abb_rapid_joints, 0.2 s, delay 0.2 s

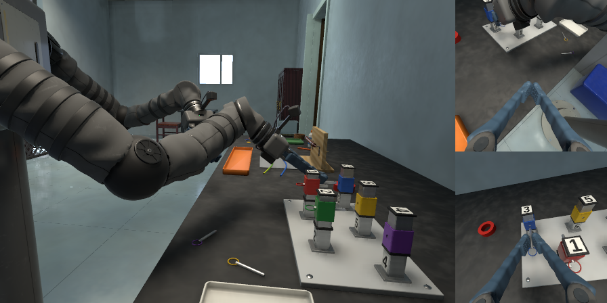R joints 49 8 -51 77 23 -99 -84, 752 -109 904, 76 -29 -59, -35 -94 0, 4. L joints 38 41 -40 112 -128 80 -45, 526 81 924, 24 -67 -71, -94 -34 0, 0. Camera 359 -707 1103, 25 95 -20, 97 -25 2
T_ROB_R: MoveAbsJ [49.2,8.1,-51.4,77.1,22.6,-98.8,-83.9], vmax, fine, tool0;
T_ROB_R: g_MoveTo 4.2;
T_ROB_L: MoveAbsJ [37.7,41.1,-40.4,112.1,-128.4,80.5,-45.3], vmax, fine, tool0;
T_ROB_L: g_MoveTo 0.0;

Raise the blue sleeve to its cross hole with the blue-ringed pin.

T_ROB_R: MoveAbsJ [49.9,8.0,-51.2,75.9,23.2,-98.0,-84.6], vmax, fine, tool0;
T_ROB_R: g_MoveTo 0.0;
